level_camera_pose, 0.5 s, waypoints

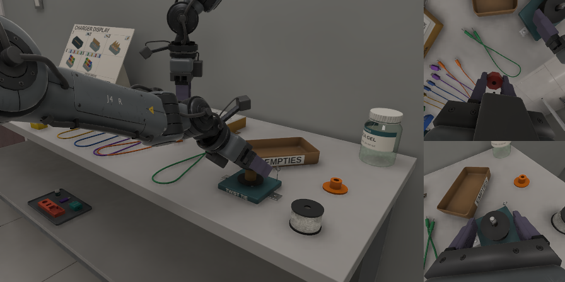R 95 325 690, 64 63 44, 56 1 -83, 79. L -66 235 817, 0 100 0, -6 0 -100, 33. Base. Camera 1337, 1 37 93, 100 -2 0
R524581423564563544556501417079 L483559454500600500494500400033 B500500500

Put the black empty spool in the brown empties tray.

R524581423564563544556501417062 L483559454500600500494500400000
